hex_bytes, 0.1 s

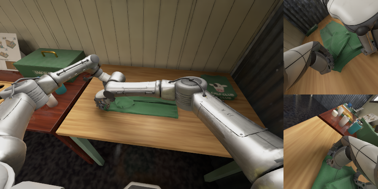R -228 576 444, 3 100 -1, -99 3 12, 11, tips 17 41 132, 25 67 135, 6 69 135, -12 67 132. L -206 577 583, 6 100 -1, -99 6 12, 1, tips 19 -48 129, 24 -63 133, 6 -68 133, -11 -68 131. Base. Head 7 46. Camera 593, 0 72 69, 100 0 0

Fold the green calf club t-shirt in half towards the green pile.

800800800800800800FF58008107F58007ED8028008008008007E7800800800800800800800FEA7FD80D81A7FD7EA805800800800800800800800800800800800
